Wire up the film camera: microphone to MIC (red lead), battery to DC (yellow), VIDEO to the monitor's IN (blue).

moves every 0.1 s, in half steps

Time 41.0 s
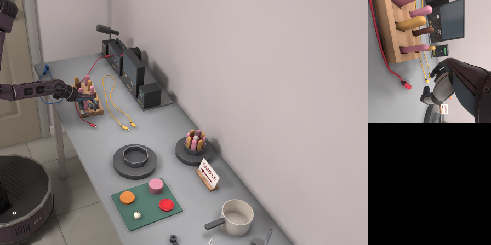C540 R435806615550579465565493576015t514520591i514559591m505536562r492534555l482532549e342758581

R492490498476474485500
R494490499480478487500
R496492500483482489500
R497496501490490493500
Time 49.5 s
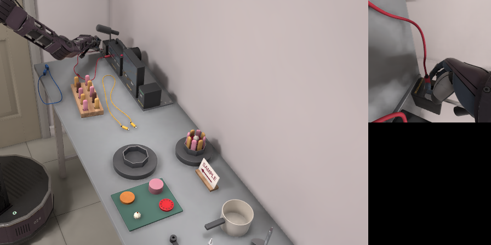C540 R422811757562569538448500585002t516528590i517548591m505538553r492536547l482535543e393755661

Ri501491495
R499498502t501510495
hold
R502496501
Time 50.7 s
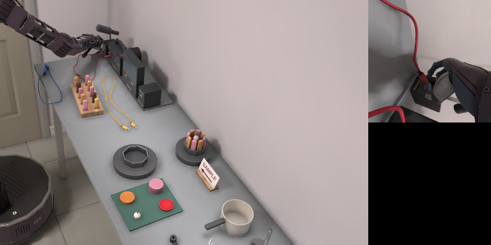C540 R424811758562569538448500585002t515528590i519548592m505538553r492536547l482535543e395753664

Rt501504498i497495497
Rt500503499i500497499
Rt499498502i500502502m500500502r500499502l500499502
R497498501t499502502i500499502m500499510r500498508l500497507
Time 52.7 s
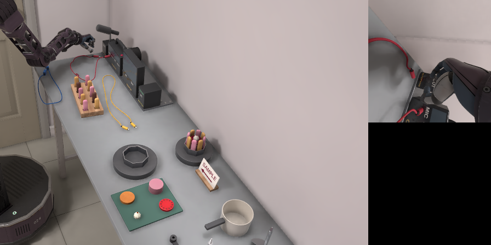C540 R413807749574567503496500600015t514520590i514559591m505537563r492534555l482532550e368769660

Re510498498
hold
Re512496499
hold
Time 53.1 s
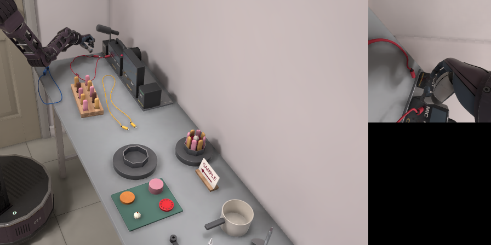C540 R413807749574567503496500600015t514520590i514559591m505537563r492534555l482532550e369769660

hold
R503524515t500503500i500497500
R512548529i500498499m500500499
R513562532i500497500
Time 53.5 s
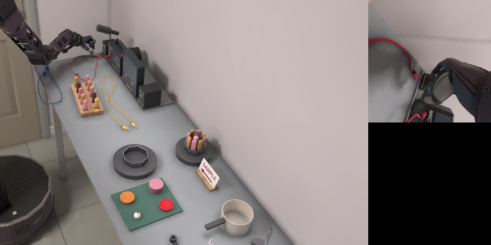C540 R415812752574567503496500600012t514522590i514557591m505537563r492534555l482532550e369767664

R508562524i500498499
R502548513t501499500i500501500
R497532505t500501499i500498499
R497516501t500503500i500496501m500500501
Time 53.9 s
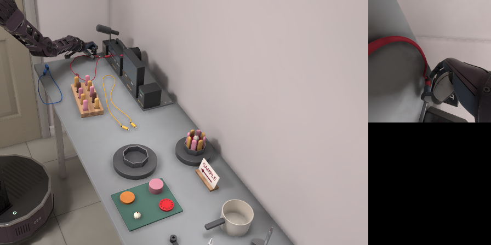C540 R416822755574567503496500600011t514523590i514556591m505536562r492534555l482532550e368763673

R496504503t500504500i500496501
Ri501496501
Rt501503500i501495500
Ri501495500
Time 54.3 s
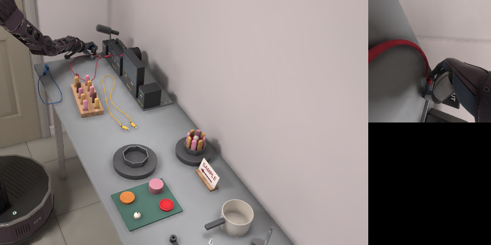C540 R416822756574567503496500600005t514527590i515552592m505536563r492534555l482532550e368762674

Ri500495500
Rt500498500i500499500
Rt500501499i500498498m500500499r500500499
Rt501504498i501496497m500500497r500500498l501501498
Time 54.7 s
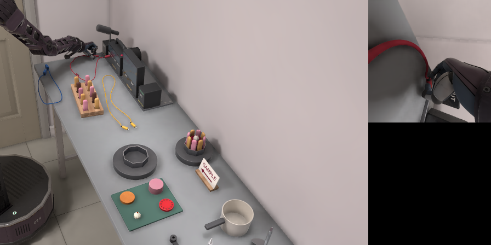C540 R416822756574567503496500600004t514526590i515550592m505536562r492534555l482532550e368762674

R501490498t501508496i502492495
R501468498500496500500t501511495i502490495m500500497r500500497
R501456498501486498500t501508496i502492496m500500497l501500498
R498462495500474500500t500506498i500494498r500500498
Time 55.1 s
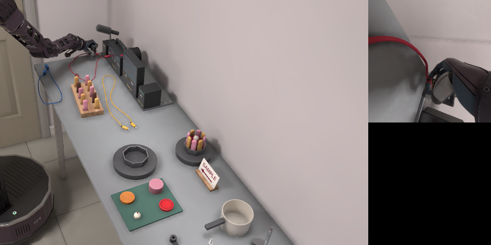C540 R416818756574567506492500600002t515528589i516549591m505537559r492534552l482533548e370764669

R501474494500468500500t500505499m500500497r500500498l500500498
R502482496500466500500t501506498i500493497r500500498l500500498
R502486496500464500500t501508497i502492496m500500497r500500498
R502486496500464500500t501509496i502491495r500500498l500500498
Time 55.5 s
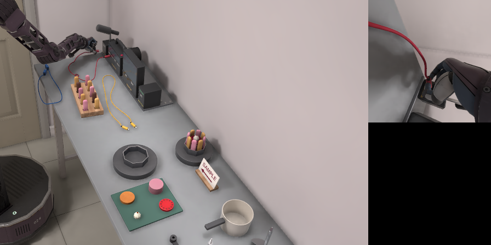C540 R416813755571567523470500595002t515528590i515549592m505537556r492534550l482533545e380764661

R502486496500468500500t501510495i502490494m500500498r500501498
R502488496500472500500t502511494i502488493m500501498l500501499
R501492498500480500500t501509495i501490494l500501499
Rt502511494i502489493r500501499
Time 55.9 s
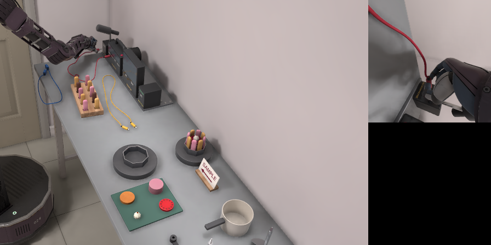C540 R417811755566567536452500588002t515528590i515549592m505537553r492535548l482534544e391759658

R498498499t501507497i502493496l500501499
Rt500504498i501495497
Rr499501499
hold
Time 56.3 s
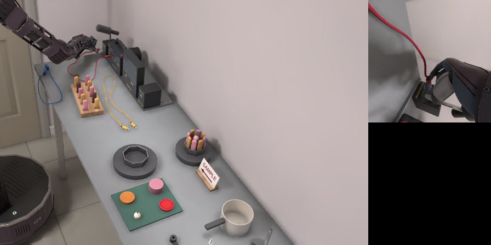C540 R417811755565567536451500587003t515528590i515548592m505538553r492535547l482535543e392758658

Rt500505498
hold
hold
R502500505498492504500
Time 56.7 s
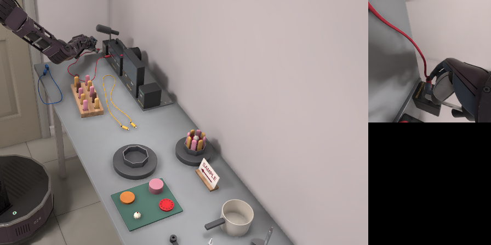C540 R417811755565567536451500587003t515528590i515548591m505538553r491536547l482535543e392758658

R512498506496488507500
R519496503496492507500
Rt500504499i501496498
hold
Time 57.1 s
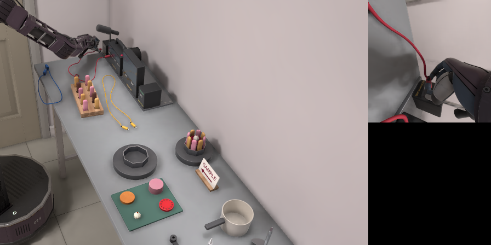C540 R420811756560570538447500585003t515528590i515548591m505538553r491536547l482535543e397752660

hold
R497498501t500505498i501495498
hold
hold
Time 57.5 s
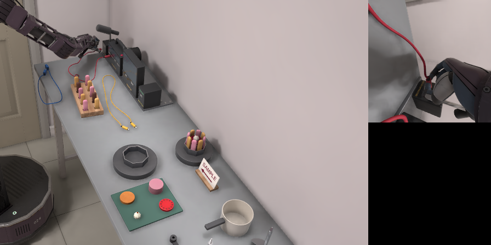C540 R420811756560570538446500584003t515528590i516548592m505538553r491536547l482535543e397752660

hold
R499498502
R503498504500502500500
R504498505
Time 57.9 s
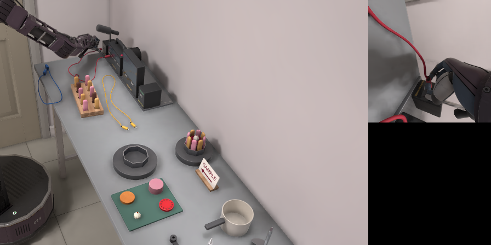C540 R420811756560570538447500585003t515528590i516548592m505538553r491536547l482535543e397752661

R503498504
R503498504
R503498504
hold
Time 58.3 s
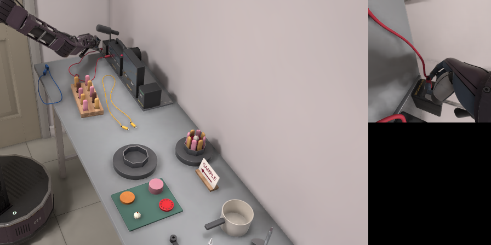C540 R421811757560570538447500585003t515528590i516548592m505538553r491536547l482535543e397751662

Rt500506498i501494497
Rt500507497i501492496
Rt500509496i501491495
Rt500510496
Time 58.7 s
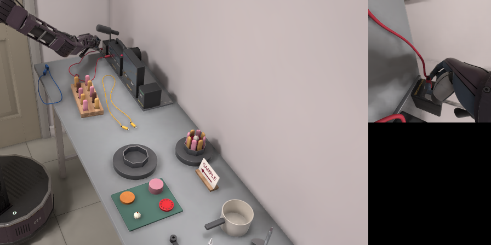C540 R421811757560570538447500585003t515528590i515548592m505538553r491536547l482535543e397751662

R502500501t501511495i502489494
R504498502
R505498503
R505498503
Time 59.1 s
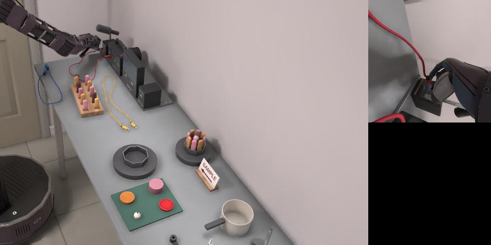C540 R421811757560570538447500585003t516528590i516548592m505538553r491536547l482535543e397751663

R505500503
hold
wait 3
R504498502
R505498503
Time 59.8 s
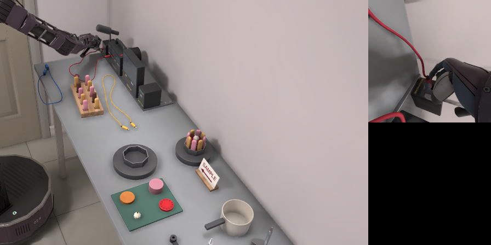C540 R422811757560570538447500585003t516528590i516548592m505538553r491536547l482535543e398750664

R507498504
R509498505
R509498505
hold
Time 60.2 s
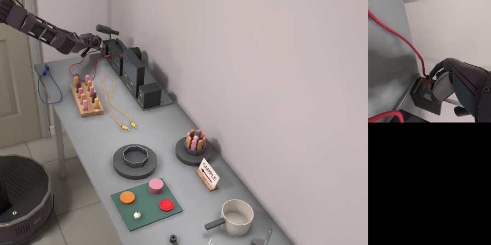C540 R423811758560570538447500585003t516528590i516548592m505538553r491536547l482535543e398749665

R505500503
hold
hold
R500500500t499509496i500492495
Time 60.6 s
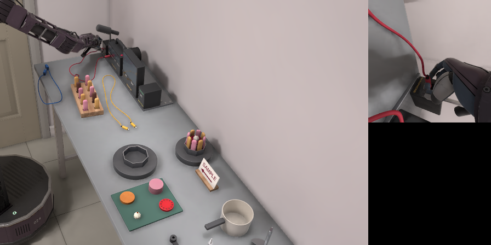C540 R423811758560570538447500585003t516527590i516548592m505538553r491536547l482535543e398749665

R498498499t500503499i500497499
R496498498t500499500i500501500
Rt501497500i501503500
R497500496t500494500i500505500
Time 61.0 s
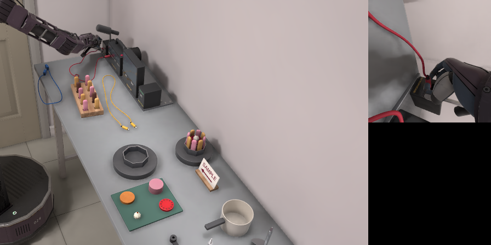C540 R423811758560570538447500585005t516526590i516549592m505538553r491536547l482535543e398749664

R497500496t499494501i500508500m500499504r500499504l500499503
Rt499498500i499506500m500499506r500499503
R496498498t499500500i499503500m500499507r500498506l501498505
Rt499501500m500500505r500500503l500500503
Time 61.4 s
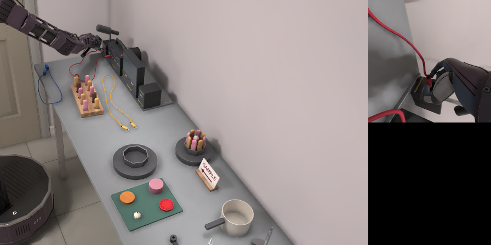C540 R423811757560570538447500585011t516522591i515556592m505536558r491535550l482534546e398750663

Rm500500504r500500503
Rr500500502l500500501
Rl500500501
Rr500500502
R490500497l501500501
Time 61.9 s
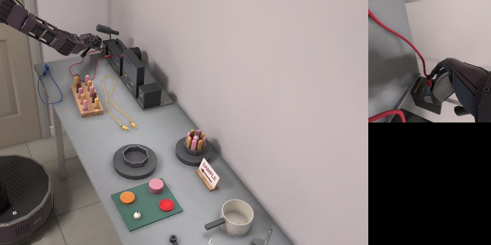C540 R423811757560570538447500585011t515522591i515556592m505536562r491534554l481534549e398750663

R478500495r500500501
R474502493
R479500496
R488500498l500499501
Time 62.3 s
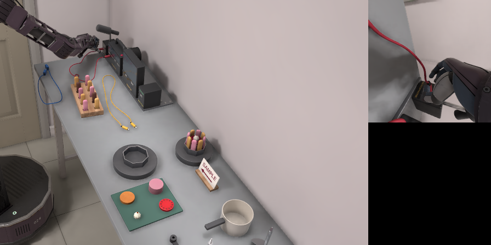C540 R419811756561570538447500585011t515522591i515556592m505536562r491534555l482533549e396753661

R494498499
hold
hold
Rt500505500i500495500
hold
